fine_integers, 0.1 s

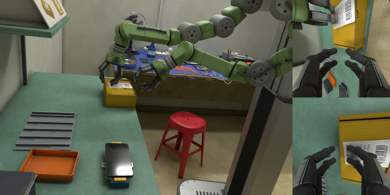R 702 -43 927, 24 6 -97, -95 -19 -25, 29, tips 19 -23 147, 18 22 148, -18 22 146, -18 -23 147. L 552 57 967, 75 8 -65, -65 -8 -76, 20, tips 18 18 147, 18 -18 146, -18 -18 146, -18 18 147. Base. Camera 563 1116 1336, -5 -92 -38, -99 -1 13
70232,-4273,92658,-22751,18536,-2242,2884,1851,-2256,14651,1842,2228,14784,-1842,2237,14618,-1842,-2277,14657,55221,5709,96681,-17931,16027,-7441,2013,1841,1801,14650,1842,-1812,14635,-1842,-1830,14647,-1842,1800,14678,0,0,0

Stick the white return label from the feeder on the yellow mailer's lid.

69101,-4543,92079,-22749,18562,-2123,4301,1851,-2274,14656,1842,3556,15065,-1842,2267,14627,-1842,-2360,14605,55136,10432,97655,-18700,16032,-6703,2046,1841,1843,14657,1842,-1823,14630,-1842,-1840,14642,-1842,1871,14642,-23,-7,-1
